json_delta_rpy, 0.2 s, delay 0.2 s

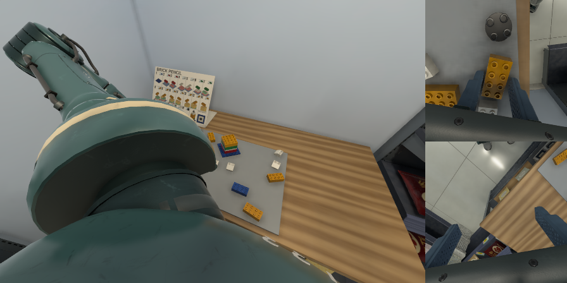R 346 -102 388, 0 0 -100, 0 100 0, 110. L 113 453 38, -1 -1 -100, -96 -27 1, 38. Base. Head 60 43. Camera 70 72 572, 36 63 -69, 87 -50 0

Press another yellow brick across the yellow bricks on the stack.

{"left": {"position": {"x": 0.2, "y": 0.3, "z": -1.7}}}
